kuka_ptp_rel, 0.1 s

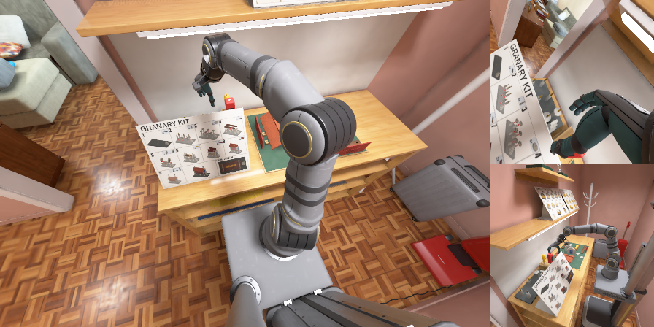R joints 21 14 40 86 -6 46 -7, 540 142 337, 2 -1 -100, 91 42 1, 59, tips 13 3 104, 18 75 105, 4 75 105. Torso joints 576. Base. Head -15 58. Camera 6 141 714, 51 -14 -85, -26 -97 0

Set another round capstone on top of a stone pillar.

PTP_REL {A1 3.10, A2 -3.79, A3 0.32, A4 4.49, A5 4.07, A6 -1.41, A7 -2.77}
GRIP(59.6)
